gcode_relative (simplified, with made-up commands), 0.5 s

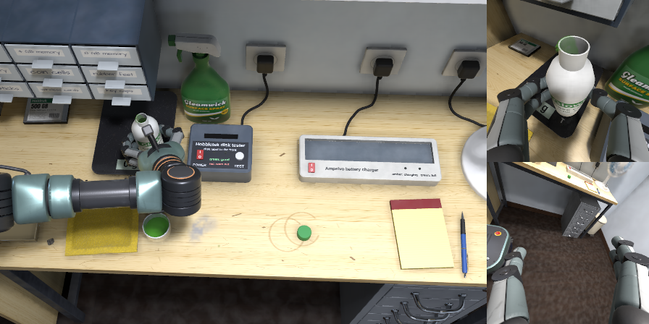R 507 -342 158, 29 82 -50, 91 -7 42, 126, tips 0 -75 146, 12 74 147, -12 74 147. L 341 638 93, -42 74 -52, 86 50 1, 47, tips 0 34 145, 12 -29 146, -12 -31 146. Camera 568 92 1062, -2 45 -89, 100 4 -1

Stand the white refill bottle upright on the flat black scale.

T2 G91 G1 X-9.2 Y27.4 Z-5.5 A0.0 B0.0 C0.0 S31.9
